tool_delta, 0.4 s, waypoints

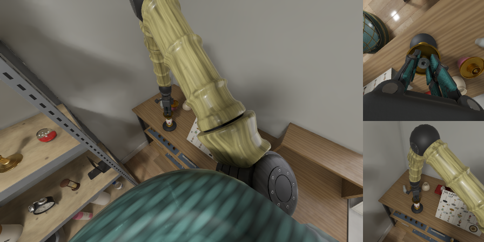R -109 693 682, -1 100 0, 5 0 100, 24. Base. Head -39 50. Camera 877, 0 76 65, 100 0 0

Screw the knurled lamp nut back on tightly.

R500500500500499551513 B500500500 E500500
